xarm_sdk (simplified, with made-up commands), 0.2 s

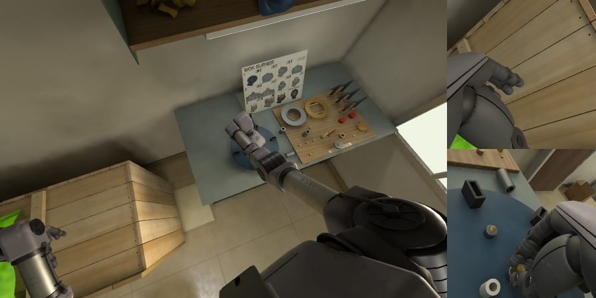R 422 -384 62, 0 0 -100, -91 -41 0, 3, tips 12 36 124, 21 54 124, 5 55 125, -12 43 56, -28 40 51. L 411 524 292, -54 21 -82, -84 -13 52, 96, tips 15 12 123, 26 -105 124, 5 -106 125, -16 -106 122, -40 -102 103. Base. Camera 208 -29 943, 31 -19 -93, -53 -85 0
right.set_servo_cartesian([422.1, -384.4, 61.6, -180.0, 0.1, -65.6])
right.set_gripper_position(28)
right.move_thumb(12.2, 36.5, 123.6)
right.move_index(21.1, 54.4, 124.2)
right.move_middle(5.0, 54.9, 124.8)
right.move_ring(-11.8, 43.1, 55.6)
right.move_little(-27.7, 40.0, 50.7)
left.set_servo_cartesian([410.8, 523.9, 292.4, 147.4, 14.7, -90.1])
left.set_gripper_position(850)
left.move_thumb(15.0, 12.0, 123.1)
left.move_index(25.9, -105.4, 124.4)
left.move_middle(5.0, -106.2, 125.3)
left.move_ring(-16.1, -106.4, 121.7)
left.move_little(-39.7, -102.0, 103.2)
base.move(0.0, 0.0, 0.0)

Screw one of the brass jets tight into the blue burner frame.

right.set_servo_cartesian([421.4, -383.8, 61.6, -179.9, 0.0, -59.3])
right.set_gripper_position(0)
right.move_thumb(21.9, 69.7, 107.5)
right.move_index(20.3, 40.6, 117.9)
right.move_middle(5.0, 38.7, 116.7)
right.move_ring(-11.7, 43.1, 56.2)
right.move_little(-27.4, 39.6, 51.1)
left.set_servo_cartesian([410.3, 524.0, 292.3, 147.4, 14.6, -90.1])
base.move(-0.1, -0.2, 0.0)
